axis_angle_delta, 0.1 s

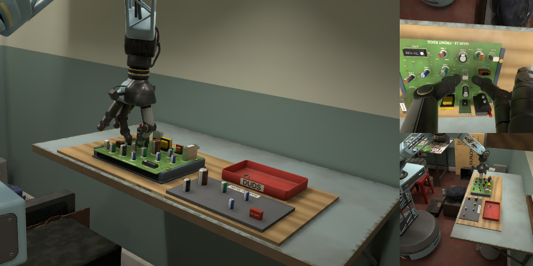R 707 384 880, 0 5 -100, -10 99 5, 22, tips 0 -24 175, 30 115 165, 0 22 178, -30 114 165. Base. Camera -1 -534 1213, 71 66 -26, 69 -72 8

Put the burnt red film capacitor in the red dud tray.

position: -0.7 1.7 1.6; rotation: -0.18 -0.98 0.00 5.6; gripper: 3.3; thumb: 0.0 -0.5 0.0; index: 0.0 0.6 -0.5; middle: 0.0 0.6 0.0; ring: 0.0 1.0 -0.8
base: 0.0 0.0 0.0
